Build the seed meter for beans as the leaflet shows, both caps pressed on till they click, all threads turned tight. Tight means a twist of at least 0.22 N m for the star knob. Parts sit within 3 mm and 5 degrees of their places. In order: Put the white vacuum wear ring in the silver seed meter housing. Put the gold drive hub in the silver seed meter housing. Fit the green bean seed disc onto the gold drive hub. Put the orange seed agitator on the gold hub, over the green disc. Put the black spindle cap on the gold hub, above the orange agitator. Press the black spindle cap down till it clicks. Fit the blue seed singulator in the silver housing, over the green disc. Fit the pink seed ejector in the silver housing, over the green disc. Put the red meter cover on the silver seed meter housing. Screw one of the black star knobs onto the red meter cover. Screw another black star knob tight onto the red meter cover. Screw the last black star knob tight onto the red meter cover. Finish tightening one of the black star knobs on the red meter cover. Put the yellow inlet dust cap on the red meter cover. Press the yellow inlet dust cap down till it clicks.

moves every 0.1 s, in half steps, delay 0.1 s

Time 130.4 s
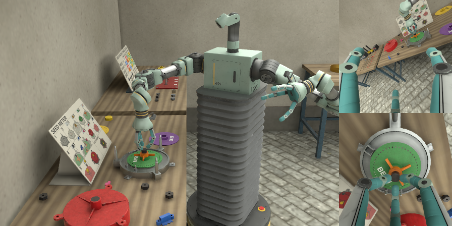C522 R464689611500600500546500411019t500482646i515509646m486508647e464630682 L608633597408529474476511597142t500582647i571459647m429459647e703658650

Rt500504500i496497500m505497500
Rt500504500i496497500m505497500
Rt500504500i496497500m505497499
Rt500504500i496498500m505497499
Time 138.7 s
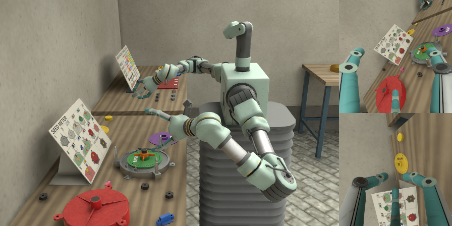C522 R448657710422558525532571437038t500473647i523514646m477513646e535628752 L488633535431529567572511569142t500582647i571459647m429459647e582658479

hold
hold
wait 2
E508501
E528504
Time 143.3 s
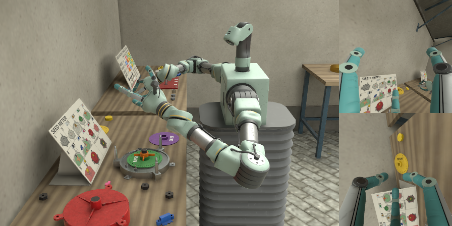C522 R448657710422558525532571437038t500473647i523514646m477513646e535628752 L463596548428462558562427529142t500582647i571459647m429459647e558640473

L423494410548452481500e468490503
L425514406535446479500e467496506
L427534410524444474500e464500507
L430554414514444467500e464498507
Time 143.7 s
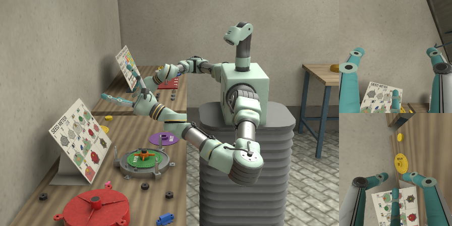C522 R448657710422558525532571437038t500473647i523514646m477513646e535628752 L450596534413460529547416525142t500582647i571459647m429459647e554639474

L436572422507446460500e464500507
L444586429499448453500
L454596439493452448500
L464604450486458444500
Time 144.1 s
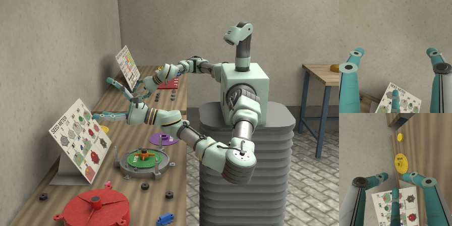C522 R448657710422558525532571437038t500473647i523514646m477513646e535628752 L440608521402480503520408533142t500582647i571459647m429459647e549638475

L477608459479464440500e463494509
L488608468476470438500e463488509
L499604474471476437500e466486508
L507598479470482439500e468484507
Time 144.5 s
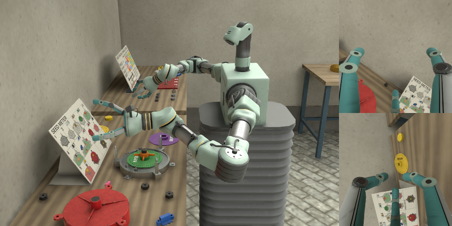C522 R448657710422558525532571437038t500473647i523514646m477513646e535628752 L437626515401510486485411544142t500582647i571459647m429459647e544637476

L514590483468488440500e471486506
L521582487468492443500e469488510
L525572489469496445500e472492509
L528562491471498451500e474490508
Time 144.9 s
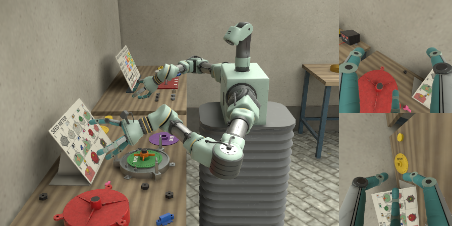C522 R448657710422558525532571437038t500473647i523514646m477513646e535628752 L439640513409535477458428556142t500582647i571459647m429459647e540635477

L528552491473500455500e478488506
L527544493475502460500e481488505
L526536494478502466500e484488504
L524528495482504471500e485490505
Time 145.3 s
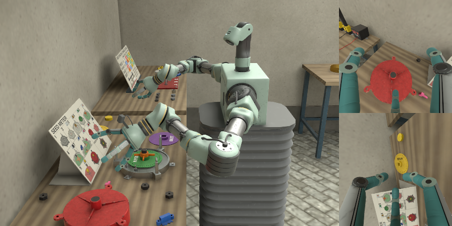C522 R448657710422558525532571437038t500473647i523514646m477513646e535628752 L443648511419551471445447564142t500582647i571459647m429459647e538633477

L518520497485504478500
L515512497489502482500
L510506499
hold
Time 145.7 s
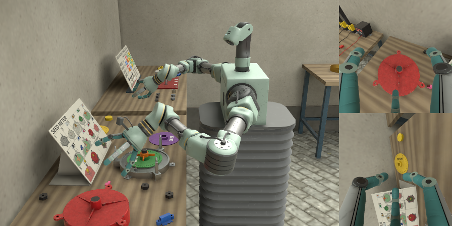C522 R448657710422558525532571437038t500473647i523514646m477513646e535628752 L445651510424557469441458569142t500582647i571459647m429459647e537632478

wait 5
L504496500
L504494500
hold
hold
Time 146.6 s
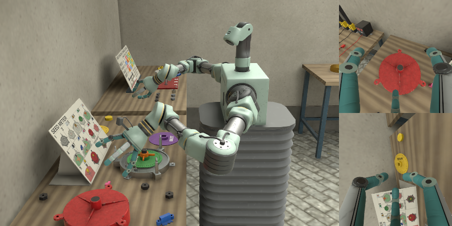C522 R448657710422558525532571437038t500473647i523514646m477513646e535628752 L446651510424557469440459569142t500582647i571459647m429459647e537631478

hold
L514508499513492494500t500498500i498501500m502501500
L526522499528484488500t500490500i491505500m509505500
L543538497544470479500t500488500i490506500m510506500
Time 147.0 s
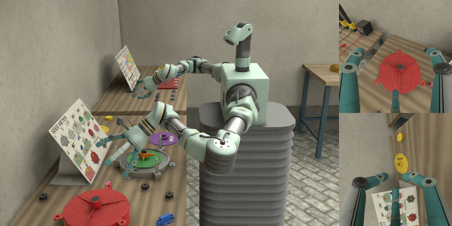C522 R448657710422558525532571437038t500473647i523514646m477513646e535628752 L447652510427560469437457565141t500578647i568461647m432461647e537631477

L554550494555458472500t500489500i490506500m510506500
L563558495560448468500t500493500i491505500m509505500
L568562493562440469500t500494500i490506500m510505500
L575570494559432478500t500495500i490506500m510505500
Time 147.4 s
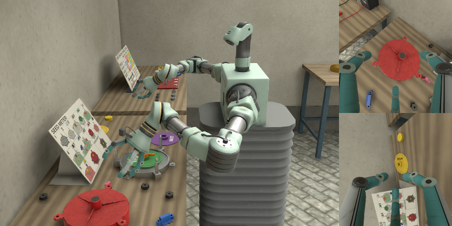C522 R448657710422558525532571437038t500473647i523514646m477513646e535628752 L456661510443578474419453535113t500566647i555468647m445468647e539630477

L580576493553426491500t500494500i490505500m509506500
L586582494546420504500t500493500i490506500m509506500
L589584493543418509500t500492500i490506500m510506500
L586582494542418503500t500492500i490506500m510506500
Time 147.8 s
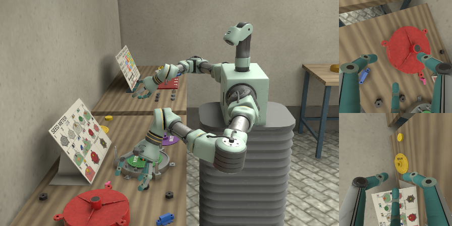C522 R448657710422558525532571437038t500473647i523514646m477513646e535628752 L468674509455586476413451488089t500558647i543475647m456475647e546629474

L582578494543418493500t500492500i490506500m510506500
L575572494546422480500t500492500i490506500m511506500
L568568493547424470500t500492500i489506500m511506500
L567566492545426461500t500489500i489506500m511506500
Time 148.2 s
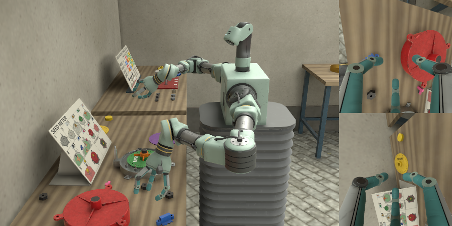C522 R448657710422558525532571437038t500473647i523514646m477513646e535628752 L480686508470593481425464444064t500548647i531482647m469482647e551628473

L565564491543428458500t500488500i495503500m505503500
L558556492536436461500t500487500i496503500m505503500
L550546494529446466500t500487500
L533530498520462477500t500492498i488507496m512507496
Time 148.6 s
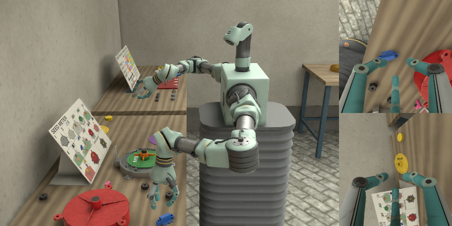C522 R448657710422558525532571437038t500473647i523514646m477513646e535628752 L489695507494600495445493417043t500532647i525486647m476486647e553628473

Lt500497500i499500500m501501500
Lt500498500i501499500
L504500500501498498500
hold
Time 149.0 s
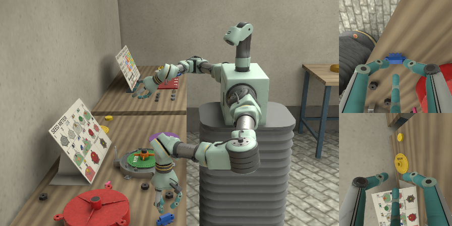C522 R448657710422558525532571437038t500473647i523514646m477513646e535628752 L492697507500600500453500412037t500528647i522487646m478487647e553628473

Lm499499500
L502500501
L502516501
L501536503500498500500
L501554503
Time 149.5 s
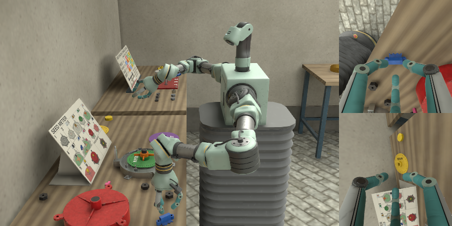C522 R448657710422558525532571437038t500473647i523514646m477513646e535628752 L492699507500600500453500412038t500527647i523487646m477487647e552629473

L501562503
L503558502500498500500
L502544501
L502528501
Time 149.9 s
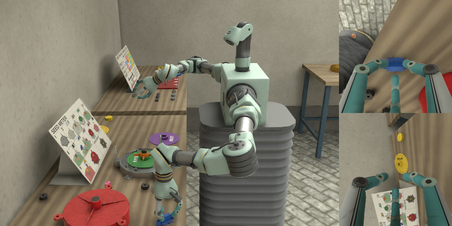C522 R448657710422558525532571437038t500473647i523514646m477513646e535628752 L492708507500600500454500411038t500527647i523487646m477487647e551632473

hold
hold
Lt500496500i497502500m504502500
Lt500488500i490506500m511506500
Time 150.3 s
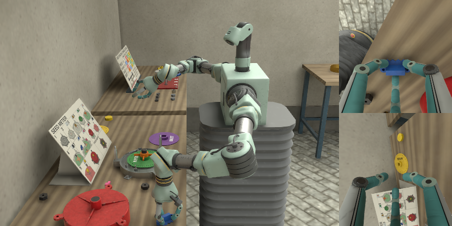C522 R448657710422558525532571437038t500473647i523514646m477513646e535628752 L492710507500600500454500411037t500526647i523487646m477487647e551633473

Lt500488500i490506500m511506500
Lt500488500i489506500m511506500
Lt500499499i498501499m503502498
Lt500497497i495502496m507505495
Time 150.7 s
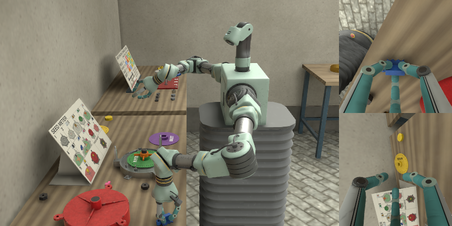C522 R448657710422558525532571437038t500473647i523514646m477513646e535628752 L492710507500600500454500411017t500516648i515493648m485490649e551632473

Lt500495495i492502494m511507492
Lt500494497i493501496m510507494
Lt500493497i492501497m511507494
Lt500494498i493500498m510507495
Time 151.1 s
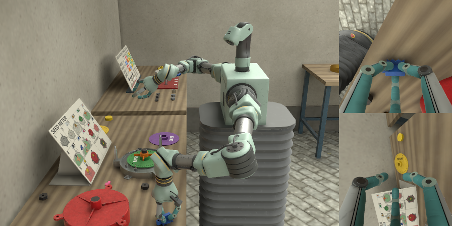C522 R448657710422558525532571437038t500473647i523514646m477513646e535628752 L492710507500600500454500411015t500515645i513494645m485491646e551633473

hold
Lm510508495
hold
L502492501
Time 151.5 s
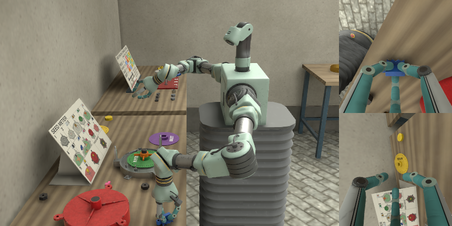C522 R448657710422558525532571437038t500473647i523514646m477513646e535628752 L492710507500600500454500411015t500514645i513494645m484491647e551633473

L502470501500498500500
L500442507500490500500i493499498m511508494
L490416529499470502500
L477402556498448503500
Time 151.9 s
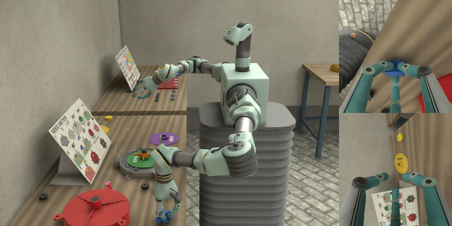C522 R448657710422558525532571437038t500473647i523514646m477513646e535628752 L491704508500600500458500409015t500514645i512494645m484491647e551631473

L461408588498430503500
L450424612498420503500e393522538
L441444627498416503500i494498498e372522551
L439460635498414503500
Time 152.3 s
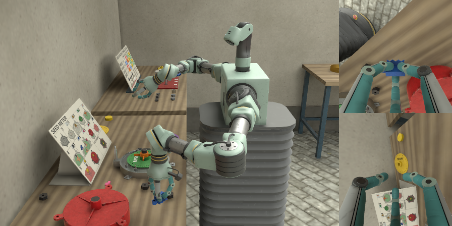C522 R448657710422558525532571437038t500473647i523514646m477513646e535628752 L485692522499600499494498400015t500514645i512493645m484491647e539633477

L438472640497414505500
L437480642497414505500i494504497m512506495
L437486642499414506500
L436492643499414506500
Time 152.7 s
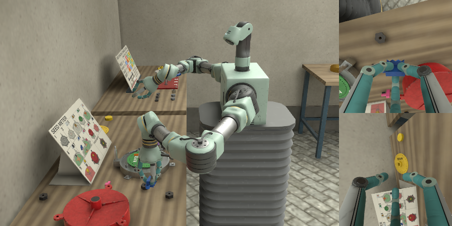C522 R448657710422558525532571437038t500473647i523514646m477513646e535628752 L475689543498600496537497407014t500514645i512495645m485490647e518634488

L437494642500414507500i493500497m511508494
L437496642500416507500
L437496642500416507500
L437498642500416507500t500495498i494498498m510509494
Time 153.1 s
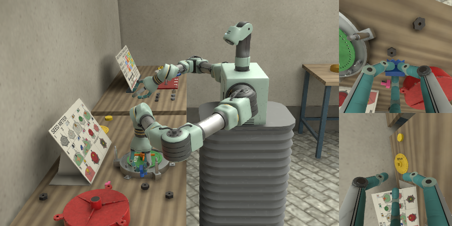C522 R448657710422558525532571437038t500473647i523514646m477513646e535628752 L465689564497600495573499432013t500514645i512496644m485491647e500632505

L437498642502414508500e411480636
L438498640501416510500e422486640
L444496625501424510500
L454496605502436508500
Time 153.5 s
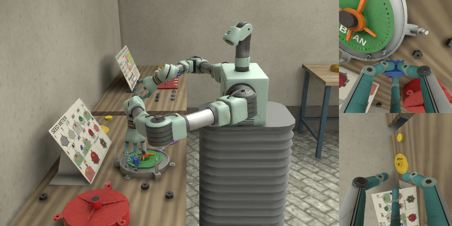C522 R448657710422558525532571437038t500473647i523514646m477513646e535628752 L455689585496600493595502468013t500514645i511496644m485491647e487629525

L470496568501458505500i494497498m510509494
hold
hold
Li495502498m512507494
